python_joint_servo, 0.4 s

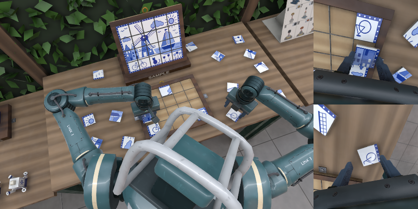R joints 82 66 -75 121 91 -98 -83, 382 -275 44, 1 0 -100, -68 -73 -1, 69. L joints 95 40 -89 125 96 -92 105, 343 116 47, 0 0 -100, -34 94 0, 54. Torso joints 265. Base. Camera 4 25 864, 43 6 -90, 5 -100 -4
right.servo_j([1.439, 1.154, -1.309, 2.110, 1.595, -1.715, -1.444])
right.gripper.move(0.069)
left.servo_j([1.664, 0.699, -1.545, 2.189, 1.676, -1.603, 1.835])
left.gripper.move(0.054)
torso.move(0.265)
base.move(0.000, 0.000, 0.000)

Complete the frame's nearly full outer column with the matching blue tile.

right.servo_j([1.425, 1.187, -1.308, 2.104, 1.588, -1.703, -1.552])
left.servo_j([1.655, 0.668, -1.546, 2.182, 1.666, -1.589, 1.869])
left.gripper.move(0.046)
